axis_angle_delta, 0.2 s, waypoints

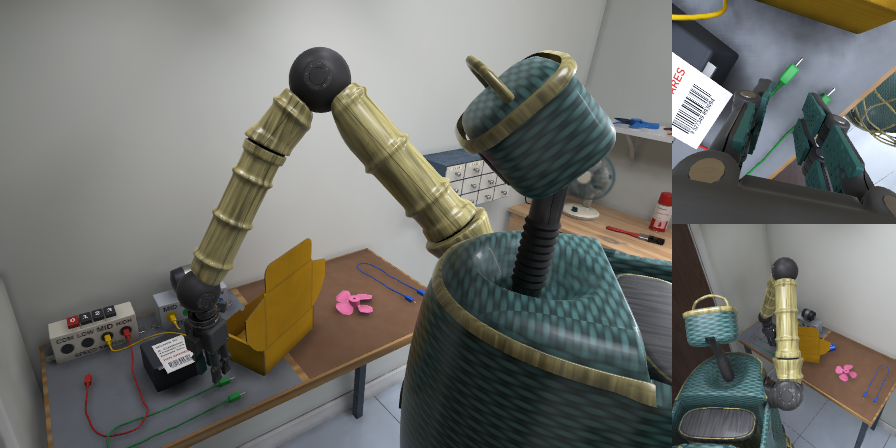R 647 -76 84, 3 -13 -99, -98 20 -6, 34. Base. Camera 142 582 820, 29 -86 -42, -94 -33 3

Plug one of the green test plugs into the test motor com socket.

position: 0.2 -0.6 -2.3; rotation: 0.12 -0.16 -0.98 3.6; gripper: 2.9
